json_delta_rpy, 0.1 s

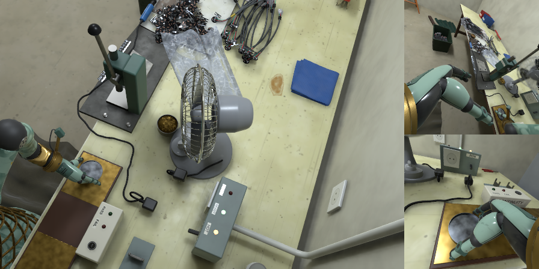R 321 -316 23, 46 -26 -85, -49 -87 0, 60, tips 13 -11 103, 13 88 104, 5 36 62. L 408 55 310, -20 -91 -35, -90 3 43, 81, tips 13 10 103, 18 -89 104, 3 -89 105. Camera 48 -668 1189, 42 6 -91, 37 -92 11

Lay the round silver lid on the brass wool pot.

{"right": {"grip": 0.64, "thumb": {"thumb_x": -0.1, "thumb_y": 2.3, "thumb_z": 0.5}, "index": {"index_x": -0.5, "index_y": -3.5, "index_z": 1.0}}}
